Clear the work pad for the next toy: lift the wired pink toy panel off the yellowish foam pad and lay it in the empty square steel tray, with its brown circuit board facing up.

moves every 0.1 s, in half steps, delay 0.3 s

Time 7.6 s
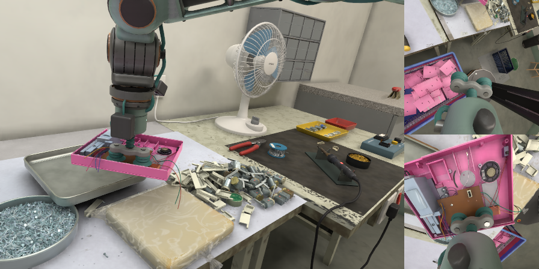C521 R473560358501600501600499494000e536473345 L482515238521582553596473505040e521432160

R468504534502446499500
R467510535503446501500
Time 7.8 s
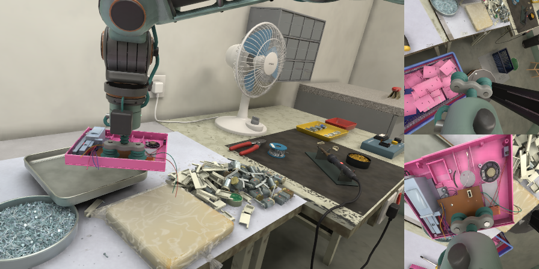C521 R470560361501600501599499515000e532474341 L482515238521582553596473505040e521432160

R471530531503446501500
R477546524503450501500
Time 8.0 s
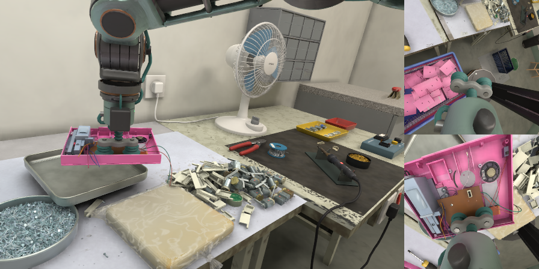C521 R466560365501600501593499536000e528477336 L482515238521582553596473505040e521432160

R488544513502468499500
R498530505
